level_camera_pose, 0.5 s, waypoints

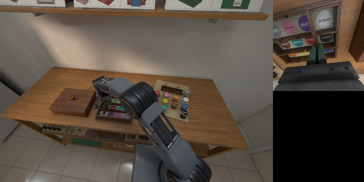R -209 603 423, 0 100 -1, -99 0 13, 4. Base. Camera 1569, 0 75 66, 100 0 0
R448651356500600499401500513004 B500500500

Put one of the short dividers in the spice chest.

R448653355499600499401499513000
